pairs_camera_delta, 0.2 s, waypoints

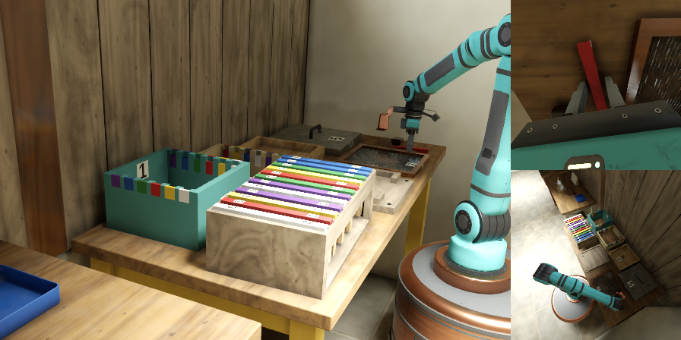R 606 -87 2165, -3 95 32, -27 30 -91, 34. Camera 609, 3 -95 -32

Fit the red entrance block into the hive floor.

position x=+0 y=+0 z=+0 grip=-30
